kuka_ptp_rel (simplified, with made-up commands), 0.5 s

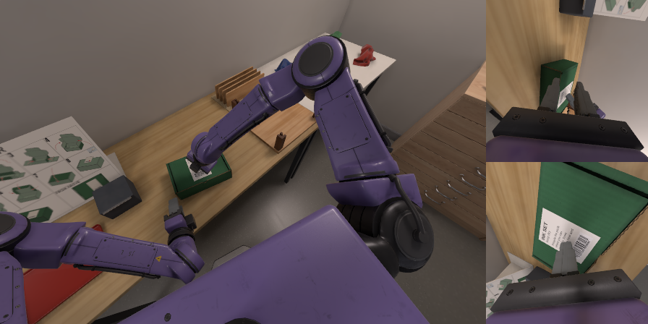R joints 114 17 43 107 -96 -38 -14, 509 -31 95, 36 22 -91, -77 -48 -42, 0. L joints 86 23 47 138 -129 -136 90, 382 84 120, 91 0 -42, 42 0 91, 30. Torso joints 773. Base. Camera 113 -32 694, 48 -24 -85, -45 -89 0

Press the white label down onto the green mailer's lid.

R: PTP_REL {A1 -1.91, A2 -0.74, A3 -0.88, A4 -0.11, A5 -4.29, A6 0.58, A7 3.49}
L: PTP_REL {A1 0.25, A2 -0.10, A3 -0.07, A4 -0.17, A5 -0.08, A6 0.56, A7 -0.22}
